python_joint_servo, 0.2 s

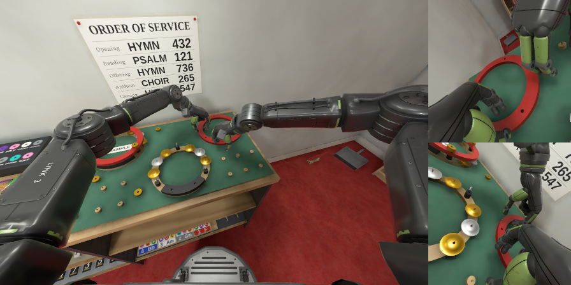R joints 103 29 -114 100 73 -40 43, 521 -31 72, 0 0 -100, 77 63 1, 48, tips 15 15 124, 23 78 125, 7 79 125, -10 40 66, -21 39 59. L joints 87 18 -94 49 113 -54 -39, 643 64 58, 0 1 -100, -46 89 1, 28, tips 15 -25 124, 24 -68 125, 7 -68 125, -10 -41 66, -22 -39 60. Torso joints 346. Base. Head 0 46. Camera 105 0 516, 70 0 -72, 0 -100 0
right.servo_j([1.804, 0.509, -1.996, 1.749, 1.267, -0.692, 0.759])
right.gripper.move(0.048)
right.move_thumb(0.015, 0.015, 0.124)
right.move_index(0.023, 0.078, 0.125)
right.move_middle(0.007, 0.079, 0.125)
right.move_ring(-0.010, 0.040, 0.066)
right.move_little(-0.021, 0.039, 0.059)
left.servo_j([1.511, 0.314, -1.632, 0.864, 1.967, -0.943, -0.687])
left.gripper.move(0.028)
left.move_thumb(0.015, -0.025, 0.124)
left.move_index(0.024, -0.068, 0.125)
left.move_middle(0.007, -0.068, 0.125)
left.move_ring(-0.010, -0.041, 0.066)
left.move_little(-0.022, -0.039, 0.060)
torso.move(0.346)
base.move(0.000, 0.000, 0.000)
head.move(0.001, 0.799)

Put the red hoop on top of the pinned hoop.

right.servo_j([1.768, 0.539, -1.980, 1.563, 1.548, -0.631, 0.312])
right.move_index(0.023, 0.079, 0.125)
right.move_ring(-0.010, 0.040, 0.065)
left.servo_j([1.512, 0.313, -1.632, 0.863, 1.968, -0.944, -0.687])
left.move_little(-0.021, -0.039, 0.060)
